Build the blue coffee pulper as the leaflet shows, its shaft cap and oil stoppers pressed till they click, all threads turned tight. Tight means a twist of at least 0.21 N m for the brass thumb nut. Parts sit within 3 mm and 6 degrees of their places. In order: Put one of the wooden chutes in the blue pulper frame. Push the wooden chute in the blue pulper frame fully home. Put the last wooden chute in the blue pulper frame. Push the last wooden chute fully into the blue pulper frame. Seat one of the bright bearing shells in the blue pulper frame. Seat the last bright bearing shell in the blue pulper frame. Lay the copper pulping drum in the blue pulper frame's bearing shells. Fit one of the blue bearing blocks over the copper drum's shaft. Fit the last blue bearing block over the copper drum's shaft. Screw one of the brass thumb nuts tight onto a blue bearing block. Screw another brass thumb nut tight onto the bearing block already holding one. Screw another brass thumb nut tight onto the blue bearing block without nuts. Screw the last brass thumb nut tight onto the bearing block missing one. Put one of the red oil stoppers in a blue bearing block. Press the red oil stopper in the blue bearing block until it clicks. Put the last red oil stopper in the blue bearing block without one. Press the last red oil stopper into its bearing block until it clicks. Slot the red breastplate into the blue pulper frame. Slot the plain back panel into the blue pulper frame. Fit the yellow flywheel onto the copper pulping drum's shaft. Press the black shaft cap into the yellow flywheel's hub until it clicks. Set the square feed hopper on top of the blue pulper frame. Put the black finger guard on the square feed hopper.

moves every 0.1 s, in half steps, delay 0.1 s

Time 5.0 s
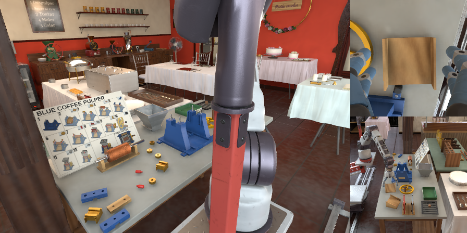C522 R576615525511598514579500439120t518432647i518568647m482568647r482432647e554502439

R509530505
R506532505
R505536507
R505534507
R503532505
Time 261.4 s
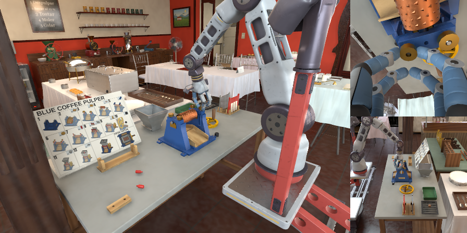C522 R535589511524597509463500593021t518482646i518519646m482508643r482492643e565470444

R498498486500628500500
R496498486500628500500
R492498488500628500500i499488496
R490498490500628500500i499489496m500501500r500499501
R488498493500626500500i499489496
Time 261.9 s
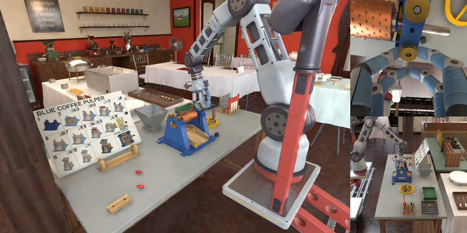C522 R534589507519597483566500575021t518481647i518519647m482508643r482492643e563474452

R487498494500626500500i499489496
R487498497500628500500i499488496
R487498500500628500500
R486500504500628500500
R487500507501628498500
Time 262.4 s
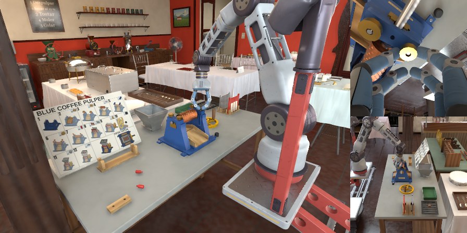C522 R530589505493596474597500474021t518481647i518519647m482509643r482491644e568473453

R488498508501628498500i499489496
R492498509500618500500i499489496
R497498507500578500500i499489496
Ri499488496
Ri499488496
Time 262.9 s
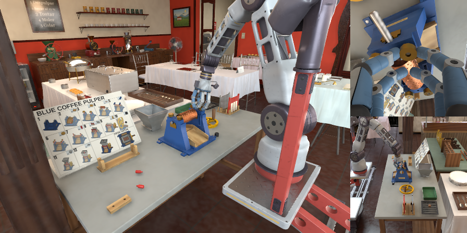C522 R527589508476597489540499408021t518481647i518519646m482509643r482491644e573470447

R500498500500500500500i499488496
Ri499488496
Rt500503499i499494498
Rt499500500i500499500
R503496497500474500500t500499500i500501500m500501500r500499500
R505494494500426500500
R508490491500388500500t500499500i500501500m500502500r500498500
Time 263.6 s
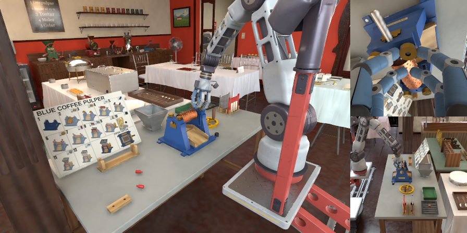C522 R528588507477596487550500413024t518479647i518520647m482509643r482490644e573470447

R510490490500374500500i500501499m500502500r500498500
R512490494500372500500t500495500i500504500m500506501r500494501
R513496497499372502500t501496500m500510502r500490502
R513500500499372502500t501498499i500503500m500510502r500490502
R514500501500372500500m500509502r500492502
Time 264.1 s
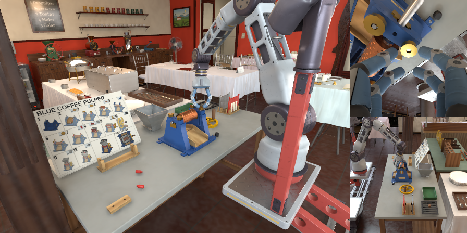C522 R531586505501596474600500504033t518475647i518524647m482516644r482483645e568473452

R512500504500372500500t500501500
R511500509500372500500r500497501
R508502512500372500500m500502501
R507500511500372500500
R503500513500372500500r500499500
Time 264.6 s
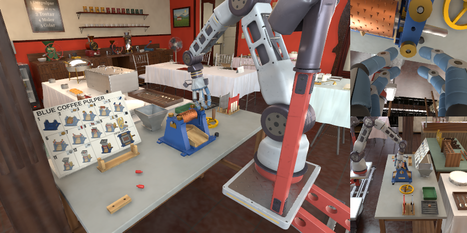C522 R535587508523597489541500591032t518476647i518524647m482523646r482477646e564473450

R500500513500372500500
R497500513500372500500
R496498512499372502500
R492498509499374502500
R491500508502378501500
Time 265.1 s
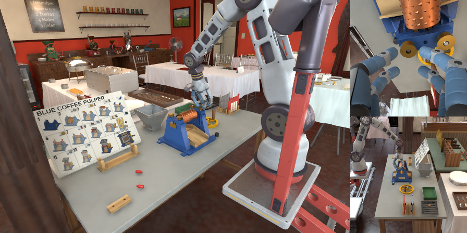C522 R534586512520597516436501577032t518476647i518524647m482524647r482476646e566470442

R489500507502386501500
R491500505500394500500
R490500502500402500500
R490500500500408500500
R491500498499414502500
